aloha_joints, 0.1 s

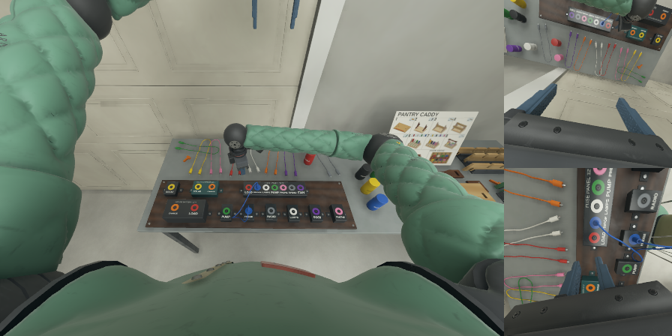R joints 62 25 -85 115 62 -97 -18, 584 45 182, 1 -5 -100, -96 -27 0, 27. L joints 102 16 -82 79 -81 103 -115, 841 -70 634, 0 0 -100, 0 100 0, 110. Torso joints 869. Base. Head 0 54. Camera 140 -1 817, 58 0 -82, 0 -100 0
[1.778, 0.279, -1.429, 1.386, -1.416, 1.798, -2.004, 1.00, 1.075, 0.442, -1.489, 2.007, 1.081, -1.686, -0.317, 0.25, 0.869, 0.000, 0.000, 0.000, 0.002, 0.944]

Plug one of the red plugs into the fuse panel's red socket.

[1.778, 0.279, -1.429, 1.385, -1.417, 1.797, -2.005, 1.00, 1.076, 0.407, -1.478, 1.954, 1.083, -1.750, -0.183, 0.25, 0.869, 0.000, 0.000, 0.000, 0.001, 0.942]
